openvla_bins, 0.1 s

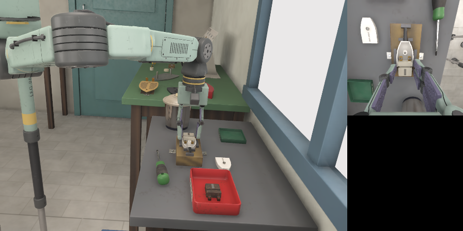R 47 49 901, -6 94 35, -100 -6 -3, 42. Base. Camera 1123, 6 -94 -35

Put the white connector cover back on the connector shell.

128 128 128 128 128 128 112 128 128 128
